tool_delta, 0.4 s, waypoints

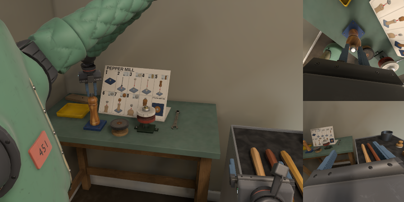R 273 432 520, 22 7 97, 97 -8 -21, 110. L -320 520 1212, 0 100 0, 94 0 33, 27. Base. Camera 721, 0 42 91, 100 1 0

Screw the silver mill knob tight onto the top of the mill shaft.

R500500500500500500500 L500500500500500397500 B500500500
